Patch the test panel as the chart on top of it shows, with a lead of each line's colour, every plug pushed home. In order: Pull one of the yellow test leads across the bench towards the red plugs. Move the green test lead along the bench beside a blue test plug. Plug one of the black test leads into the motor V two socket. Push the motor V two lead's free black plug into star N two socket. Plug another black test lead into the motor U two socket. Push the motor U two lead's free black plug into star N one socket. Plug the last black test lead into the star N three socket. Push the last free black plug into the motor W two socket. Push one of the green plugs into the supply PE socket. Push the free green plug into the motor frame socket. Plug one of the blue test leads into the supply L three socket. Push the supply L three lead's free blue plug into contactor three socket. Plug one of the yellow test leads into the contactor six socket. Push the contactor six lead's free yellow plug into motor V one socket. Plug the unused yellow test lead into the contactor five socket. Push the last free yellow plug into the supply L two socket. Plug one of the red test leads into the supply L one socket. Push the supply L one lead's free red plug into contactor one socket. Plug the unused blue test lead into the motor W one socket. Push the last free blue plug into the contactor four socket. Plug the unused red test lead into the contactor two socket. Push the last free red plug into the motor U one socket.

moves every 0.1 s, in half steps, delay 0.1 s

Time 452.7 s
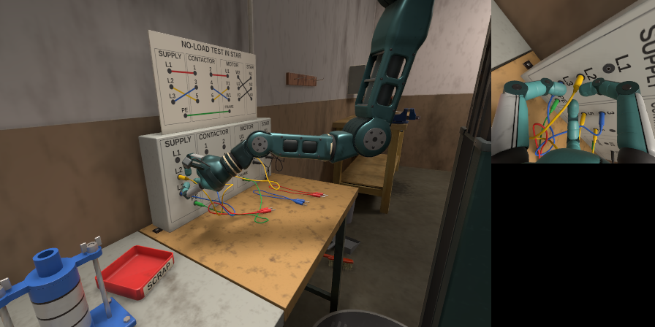C516 R457557407424535555537453581025t500478637i518510637m482511636e573527390

R520482489498500498500
R527470481493500491500t500501500i499499500
R531462478487502480500
R532458476481502475500
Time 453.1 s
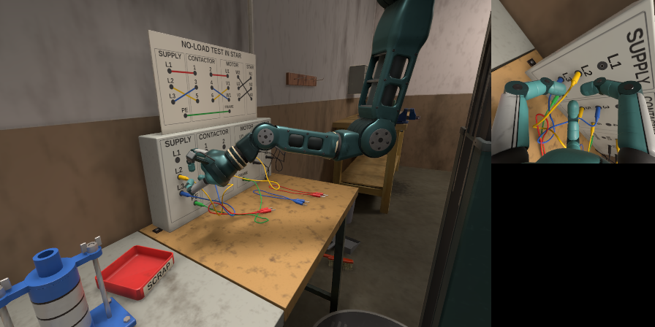C516 R463552403426542553534455583025t500479637i518510636m482511636e577527390

R532458476479500473500
R532460476479500473500
R529462478483500475500
R520476487490500483500
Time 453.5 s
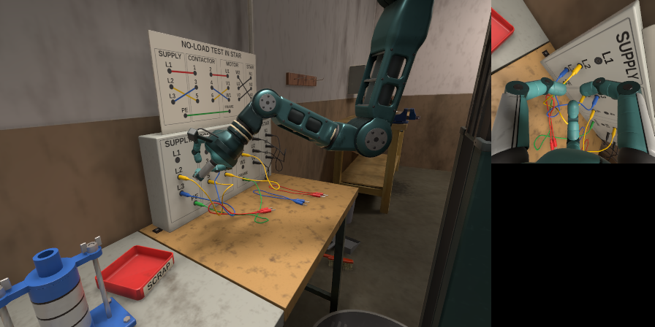C516 R469545399435560547527461588025t500479637i518510636m482511636e574527390

hold
Rm501500500
R498500500
hold
hold
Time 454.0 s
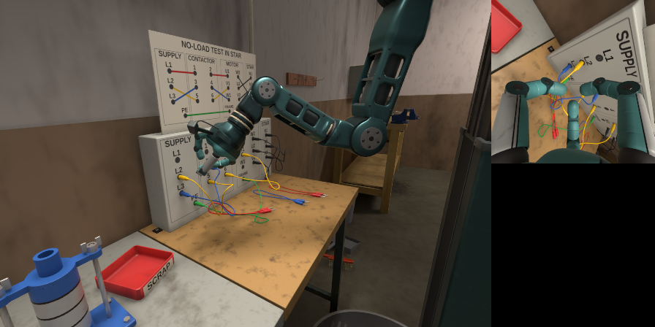C516 R471543397438565545525462589024t500479637i518510636m482510636e571526390

hold
R512492498498488500500
R527488496498474500500
R534492501499454496500
R535502507499438494500
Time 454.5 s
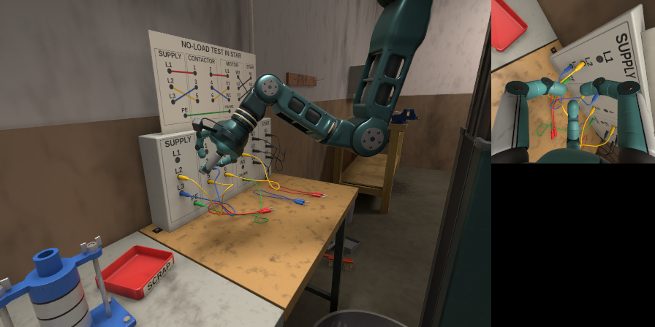C516 R474542396433565536513462592024t500479637i518510636m482510636e574527391

R533510513499430494500
R532516515498428498500
R534522517501432510500
R540528520505438525500
